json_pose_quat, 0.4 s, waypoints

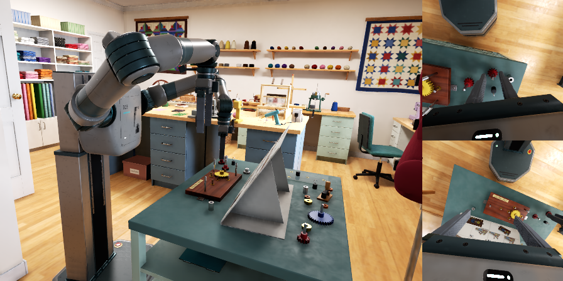R 495 -167 266, 0 0 -100, 0 100 0, 128. L 518 211 45, 0 0 -100, -11 99 0, 38. Base. Camera 677 -1084 442, -16 96 -24, 98 18 4
{"right": {"position": [0.495, -0.167, 0.266], "rotation": [0.001, 0.000, -1.000, 0.000], "gripper": 0.128}, "left": {"position": [0.518, 0.211, 0.045], "rotation": [0.002, 0.055, -0.998, -0.002], "gripper": 0.038}, "base": [0.000, 0.000, 0.000]}

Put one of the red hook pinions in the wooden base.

{"left": {"position": [0.518, 0.211, 0.025], "rotation": [0.001, 0.059, -0.998, -0.001]}}
